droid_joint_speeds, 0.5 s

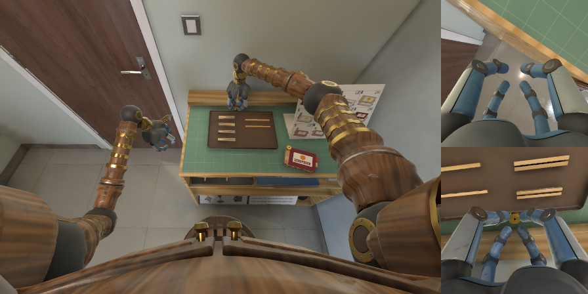R joints 19 71 -92 55 75 -77 2, 839 -120 65, 0 0 -100, 80 60 0, 29, tips 0 -27 178, 26 1 179, 0 22 177, -22 0 176. L joints 74 25 -78 107 39 -99 90, 612 281 34, 14 -25 -96, -29 -93 20, 40, tips 0 30 179, 30 0 179, 0 -29 179, -30 0 179. Torso joints 440. Base. Camera 104 -1 847, 49 -1 -87, -3 -100 0

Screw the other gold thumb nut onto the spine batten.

[0.15, -0.01, -0.04, 0.23, -0.03, -0.01, -0.13, 0.87, 0.000, 0.000, 0.000, 0.000, 0.000, 0.000, 0.000, 0.000, 0.000, 0.000, 0.000, 0.000, 0.00, 0.00, 0.00, 0.00, 0.00, 0.00, 0.00, 0.79, 0.000, 0.000, 0.000, 0.000, 0.000, 0.000, 0.000, 0.000, 0.000, 0.000, 0.000, 0.000, 0.000, 0.000, 0.000, -0.002]
